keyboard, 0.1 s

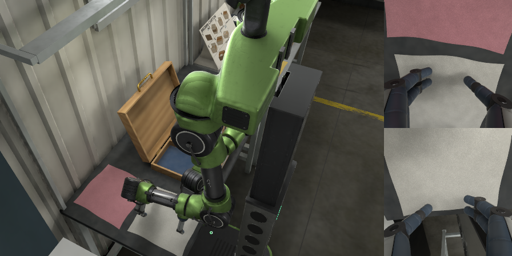R -25 1309 693, 1 100 2, 45 -2 89, 59, tips 0 -39 145, 12 38 147, -12 38 147. L -196 1315 782, -1 100 -1, 45 1 89, 59, tips 0 39 145, 12 -38 146, -12 -38 146. Base. Camera 1357, 0 73 69, 100 0 0

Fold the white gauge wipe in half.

R> f5 L> f4
